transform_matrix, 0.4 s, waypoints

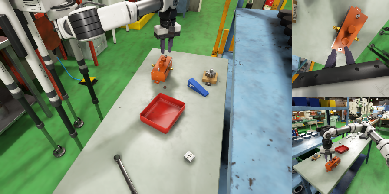R 694 78 100, 0 -1 -100, -83 -56 1, 26. Base. Camera 820 -701 536, -21 69 -69, 96 26 -4
matrix: 0.562 -0.827 -0.003 0.694 -0.827 -0.562 -0.010 0.078 0.007 0.008 -1.000 0.100; gripper: 0.026
base: 0.000 0.000 0.000

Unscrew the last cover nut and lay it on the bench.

matrix: 0.418 -0.909 -0.004 0.692 -0.909 -0.418 -0.011 0.089 0.009 0.008 -1.000 0.092
